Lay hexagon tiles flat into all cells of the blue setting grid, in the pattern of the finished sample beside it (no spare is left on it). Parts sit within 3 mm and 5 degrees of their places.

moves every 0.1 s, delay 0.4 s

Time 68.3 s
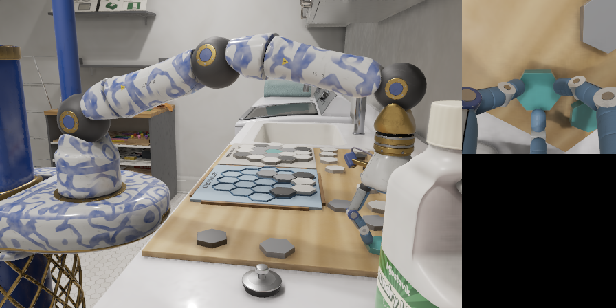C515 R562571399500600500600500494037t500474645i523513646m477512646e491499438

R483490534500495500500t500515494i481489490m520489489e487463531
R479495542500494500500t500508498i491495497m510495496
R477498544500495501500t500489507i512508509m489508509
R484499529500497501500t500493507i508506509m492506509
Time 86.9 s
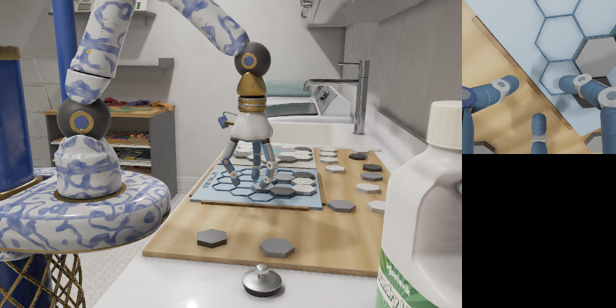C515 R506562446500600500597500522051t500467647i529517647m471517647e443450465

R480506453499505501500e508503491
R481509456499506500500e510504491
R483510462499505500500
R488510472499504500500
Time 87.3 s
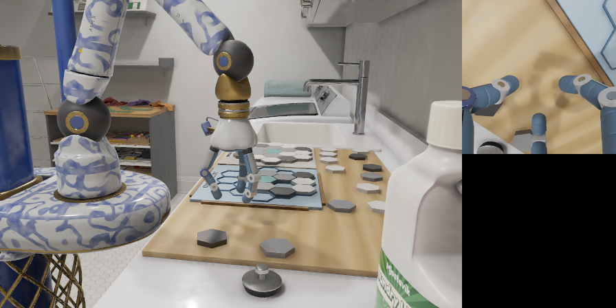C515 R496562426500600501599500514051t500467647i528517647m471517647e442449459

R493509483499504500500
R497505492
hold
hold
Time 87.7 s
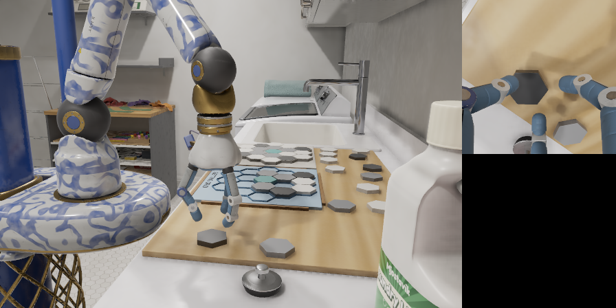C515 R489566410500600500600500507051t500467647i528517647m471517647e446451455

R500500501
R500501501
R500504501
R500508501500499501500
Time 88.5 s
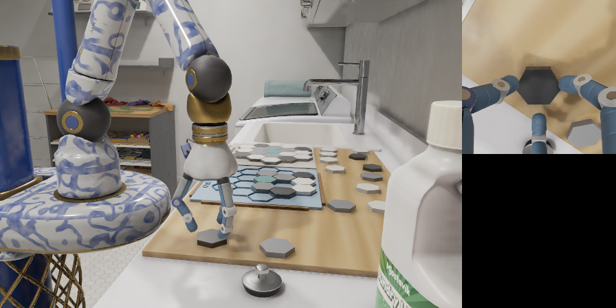C515 R488570408500600500600500505051t500467647i528517647m471517647e449452454

Rt500504499i495497498m505497498
Rt500506498i492495497m508496497
hold
R500500500
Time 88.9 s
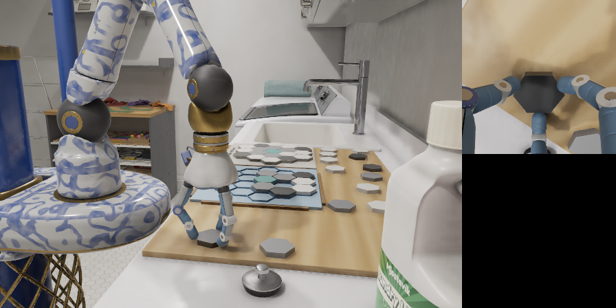C515 R488572408499600500600501506045t500470647i526515647m474515646e451453453

Rm507496498
hold
hold
R500500500
hold
R500500500
hold
R500500500
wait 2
Rt500505499i494496498m506496498
Rt500505499i493496498m507496498
Ri492496497m508496497
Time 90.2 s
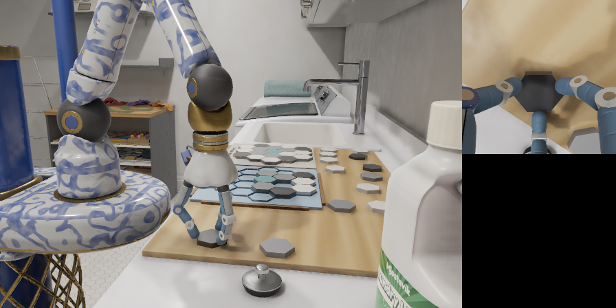C515 R488572408500600500600500506040t500471646i524514646m476514646e450453453

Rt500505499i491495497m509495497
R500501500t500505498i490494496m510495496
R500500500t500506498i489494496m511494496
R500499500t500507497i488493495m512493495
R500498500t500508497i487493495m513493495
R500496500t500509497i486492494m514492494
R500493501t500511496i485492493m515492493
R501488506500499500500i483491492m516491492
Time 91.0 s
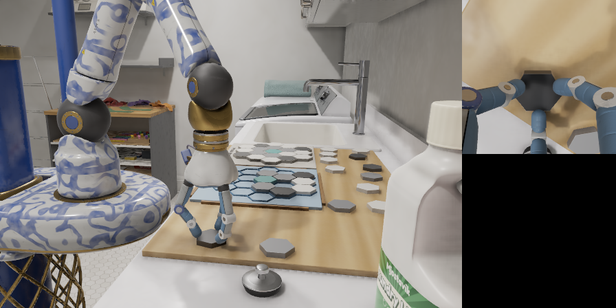C515 R488572408499600500600501506037t500474646i523513646m477513646e450453454

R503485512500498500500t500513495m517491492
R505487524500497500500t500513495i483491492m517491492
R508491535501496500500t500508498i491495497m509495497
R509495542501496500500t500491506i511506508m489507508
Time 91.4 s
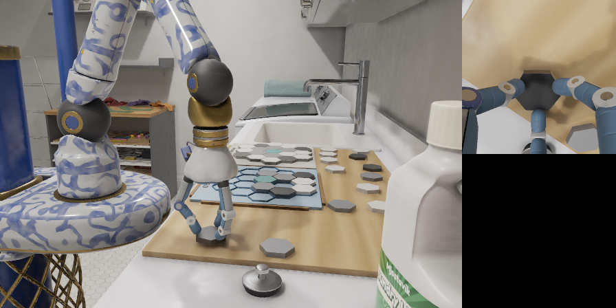C515 R488568409500600500600501506031t500476645i520511645m479511645e447452455

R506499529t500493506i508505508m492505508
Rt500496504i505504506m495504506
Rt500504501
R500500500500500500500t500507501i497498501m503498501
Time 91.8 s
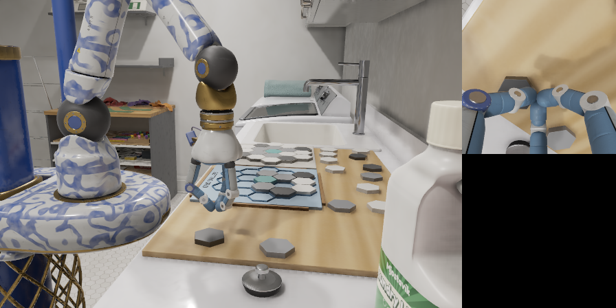C515 R491564423500600500599500511004t500487642i507503640m492504640e441449459

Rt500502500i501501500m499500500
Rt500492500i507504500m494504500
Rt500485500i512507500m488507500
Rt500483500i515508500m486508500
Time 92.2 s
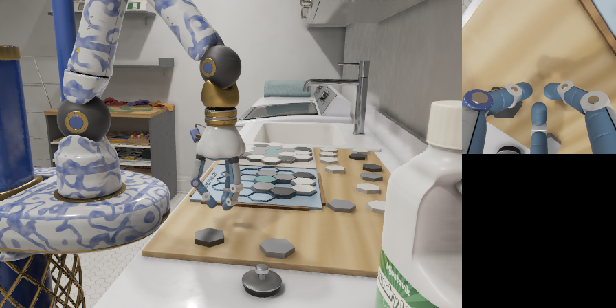C515 R492564425500600500599500512014t500485647i513507647m487508647e441449460

Ri511506500
hold
hold
hold
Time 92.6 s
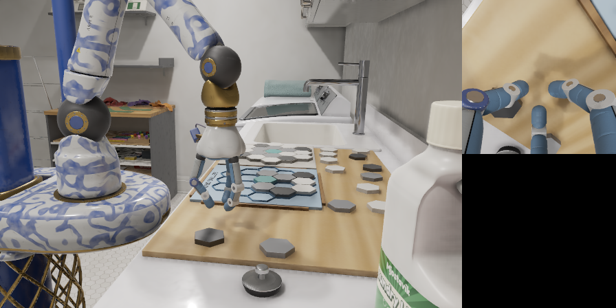C515 R492564425500600500599500512037t500473647i522513647m477513647e440449460

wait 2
R495500483500502500500
R490501467500503500500
R489507460500504500500
R490513463500503500500
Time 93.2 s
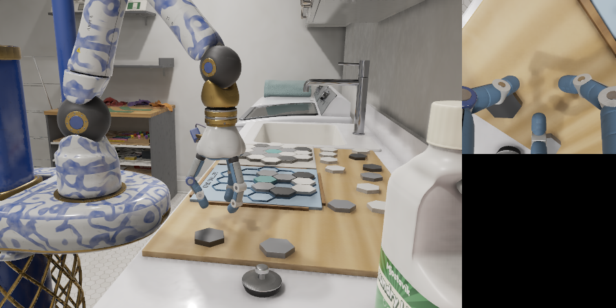C515 R492564425500600500599500512050t500467647i529516647m472516646e441449460

R494510477
R497503492
hold
hold
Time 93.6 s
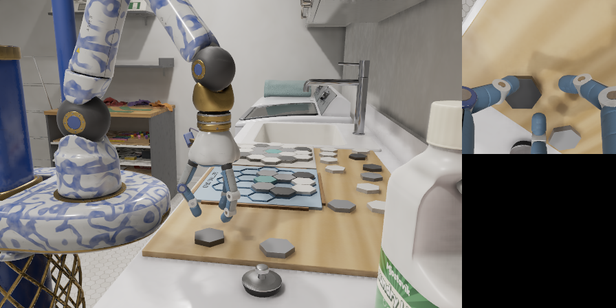C515 R488567412500600500600500507050t500467647i529516647m472516646e446451455

R501504501
R500508502
R500509502
R500507501t500503500i498499500m502499500
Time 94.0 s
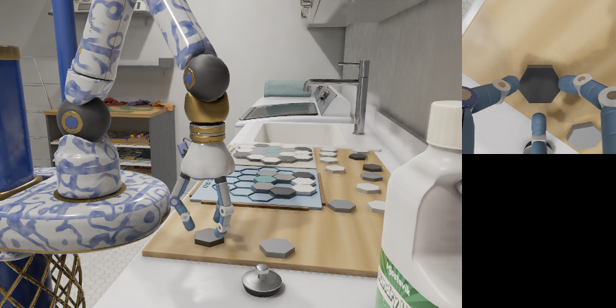C515 R487568408500600500600500507050t500467647i529516647m472516646e447451454

R500505500500500499500t500505500i496498500m504498500
R500503500t500505500i496498500
Rt500499500i499500500m501499500
Rt500506498i493495497m507495497
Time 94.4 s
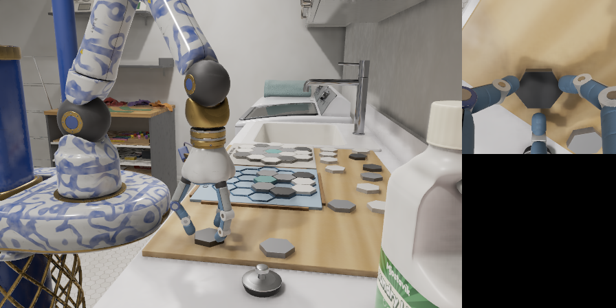C515 R487571409500600500600500507050t500467647i529516647m472516646e449452453

R501501500
R500500500t500507498
hold
hold
hold
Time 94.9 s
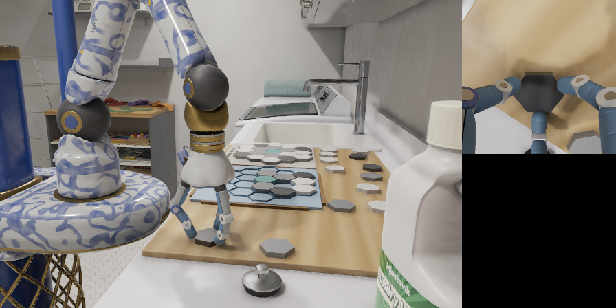C515 R487572409500600500600500507044t500470646i526515646m474515646e449452453

Rt500505498i493496498m507497498
R500500500t500506498i492496498m508496498
Rt500506498i491495497m509495497
hold
Rt500506498i489494496m511494496
Rt500507498i488494496m512494496
Rt500508498i487493495m513493495
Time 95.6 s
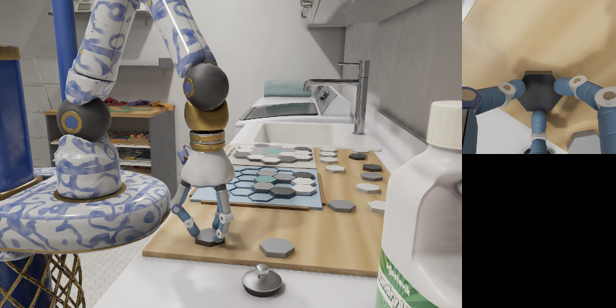C515 R487572409500600500600500507037t500475645i524513646m476513646e448452453

Rt500509497i486493494m514492494
Rt500510496i485492493m515492493
Rt500511496i484491493m516491493
Rt500512495i483491492m517491492
Ri481490491m519490491
R500500500t500513495
R500499500t500514494i479489490m521489490
R500497500t500515494i478488489m522488489
R500495500
R501493501t500517492i476487487m524487487
R502488506500499500500
R503484514500498500500
R505487527500497500500
